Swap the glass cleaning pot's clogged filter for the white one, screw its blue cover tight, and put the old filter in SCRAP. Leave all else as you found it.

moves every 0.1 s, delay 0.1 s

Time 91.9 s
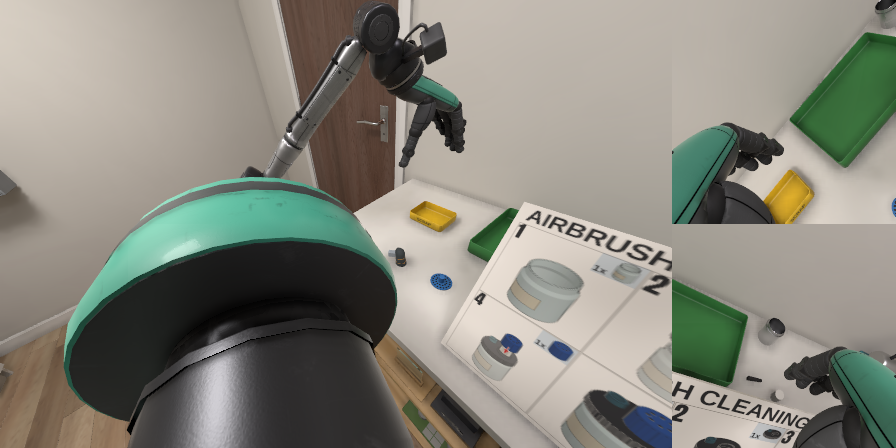C538 R592548273500600499595500532096t515488623i521606624m504606625r487607622l472604602e585516182 L540545354501600500405501469096t515512623i521394624m504394625r487393622l472396602e454553346 E571535

hold
E492500
E472500
E441499
E407499
E377499
E355499
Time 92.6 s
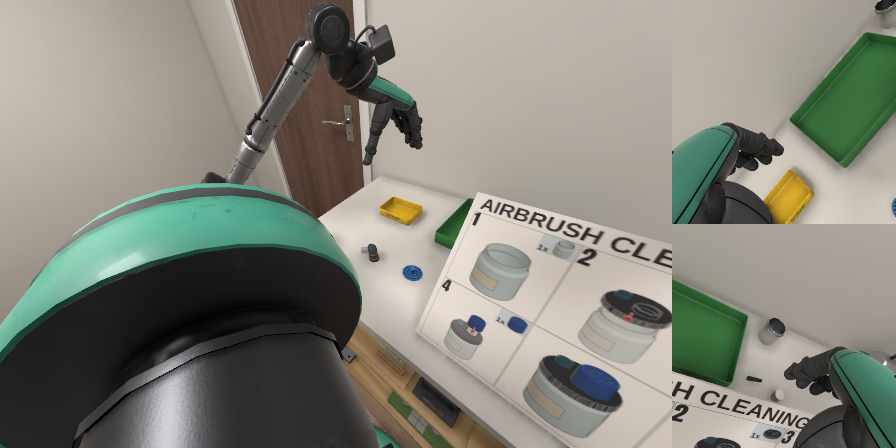C539 R578547294500600499584500554096t515488623i521606624m504606625r487607622l472604602e594516204 L508544360501600500416501446096t515512623i521394624m504394625r487393622l472396602e427552331 E557535

E343499
E340499
E349499
E368499
E396499
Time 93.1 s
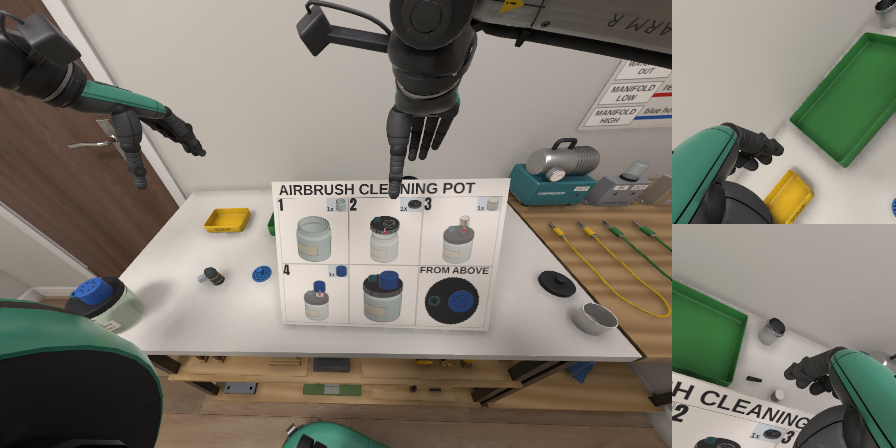C543 R516546328501600499528500596096t515488623i521606624m504606625r487607622l472604602e586514271 L420543332500600501472501404096t515512623i521394624m504394625r487393622l472396602e377551257 E516535

E431499
hold
hold
hold
hold
